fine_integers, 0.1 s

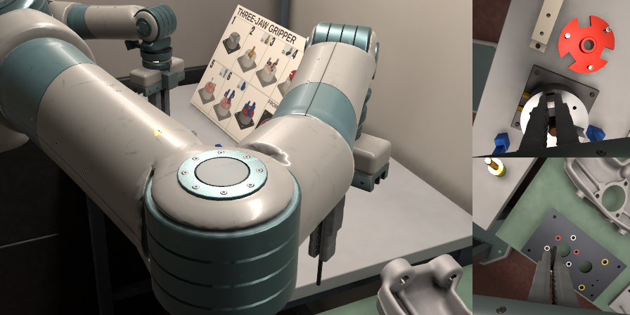R 349 -492 238, 0 0 -100, 29 -96 0, 4. L 505 187 80, 0 0 -100, 95 31 0, 11. Base. Camera -148 -961 735, 53 70 -48, 80 -60 1
34929,-49243,23788,-31066,-4601,36,440,50529,18714,7996,-18424,-25444,-21,1119,0,0,0

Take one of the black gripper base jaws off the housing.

34935,-49234,23802,-31067,-4604,34,0,50608,18724,9620,-18420,-25438,-17,30,3,1,-1
